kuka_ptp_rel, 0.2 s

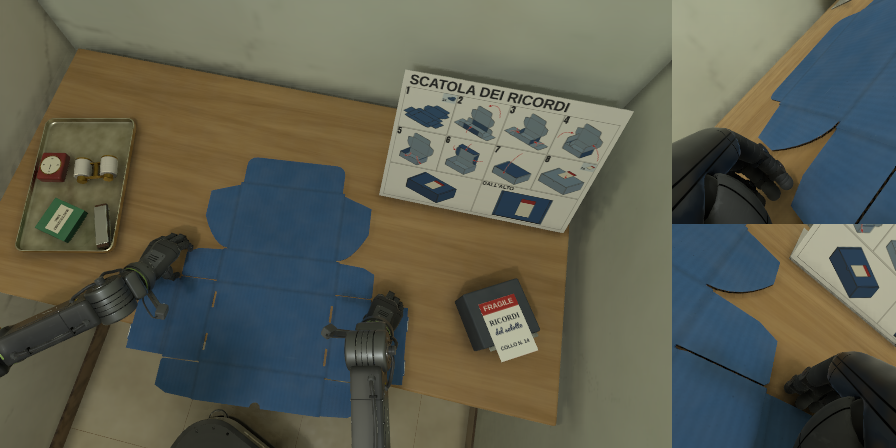R joints 54 14 -53 63 32 -66 30, 653 -82 796, -9 -1 -100, 98 15 -9, 81, tips 13 -11 103, 18 89 104, 1 86 105, -11 90 102, -24 88 86. L joints 9 52 -23 111 16 -59 51, 520 332 798, 20 3 -98, -96 -20 -20, 49, tips 15 -6 104, 18 -67 105, 3 -68 105, -10 -68 102, -23 -69 92. Torso joints 682. Base. Camera 503 -102 1769, 27 20 -94, 57 -82 -1

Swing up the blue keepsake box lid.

R: PTP_REL {A1 0.01, A2 -0.04, A3 -0.04, A4 0.09, A5 -0.09, A6 -0.11, A7 0.10}
L: PTP_REL {A1 -0.12, A2 0.11, A3 0.09, A4 0.00, A5 0.09, A6 0.14, A7 0.03}
L: GRIP(55.9)
L: SET_thumb({thumb_x 0.3, thumb_y -1.4, thumb_z 0.3})
